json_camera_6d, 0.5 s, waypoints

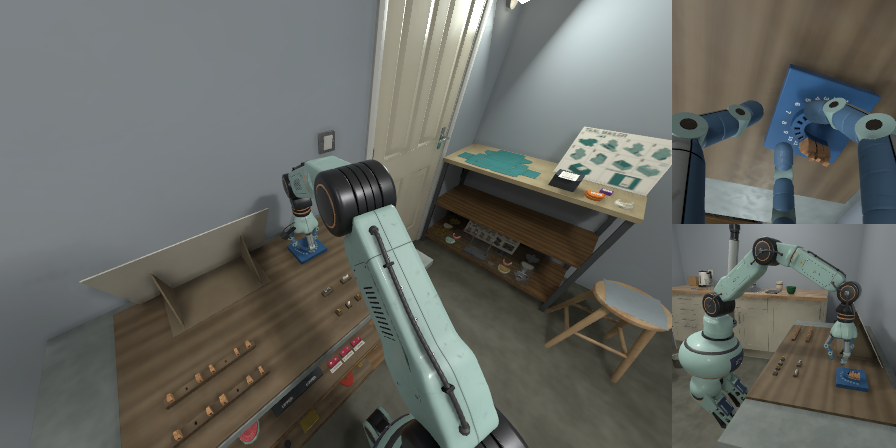R -104 78 815, 4 78 62, -45 -55 71, 40, tips 0 -28 146, 24 14 147, -25 14 146. Base. Camera 650, 0 -79 -61
{"arm": {"position": [-0.104, 0.078, 0.815], "rotation": [-0.893, 0.306, -0.330, -0.449, -0.546, 0.707], "gripper": 0.040, "thumb": [0.000, -0.028, 0.146], "index": [0.024, 0.014, 0.147], "middle": [-0.025, 0.014, 0.146]}, "base": [0.000, 0.000, 0.000]}

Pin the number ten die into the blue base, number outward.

{"arm": {"position": [-0.172, 0.181, 0.680], "rotation": [-0.984, 0.127, -0.125, -0.176, -0.604, 0.777], "gripper": 0.040, "thumb": [0.000, -0.028, 0.146], "index": [0.024, 0.014, 0.147], "middle": [-0.025, 0.014, 0.146]}, "base": [0.000, 0.000, 0.000]}
